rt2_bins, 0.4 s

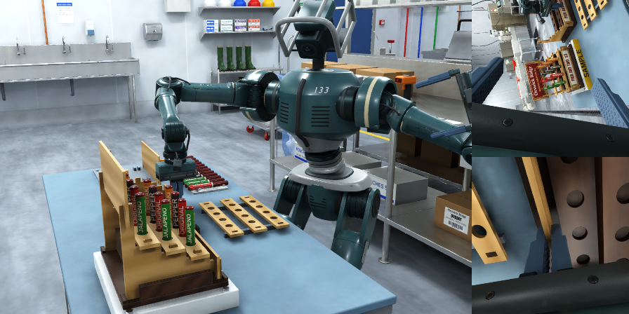R 485 -221 53, 1 0 -100, 87 -49 1, 5. L 345 445 366, 28 -90 -34, 14 39 -91, 110. Base. Camera 1508 763 567, -77 -58 -26, -59 80 -2

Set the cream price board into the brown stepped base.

0 128 128 127 127 128 128 151 128 128 128 128 128 128 0 128 128 128
